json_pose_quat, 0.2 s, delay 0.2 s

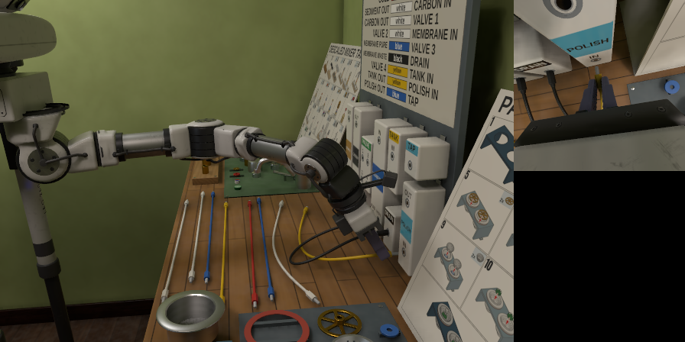R 933 -207 81, 51 0 -86, 0 -100 0, 11. Base. Camera 659 -950 505, 5 95 -31, 100 -6 -4
{"arm": {"position": [0.933, -0.207, 0.081], "rotation": [0.001, 0.965, 0.000, 0.263], "gripper": 0.011}, "base": [0.000, 0.000, 0.000]}

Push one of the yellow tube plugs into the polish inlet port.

{"arm": {"position": [0.950, -0.210, 0.084], "rotation": [0.000, 0.965, 0.000, 0.263], "gripper": 0.000}}
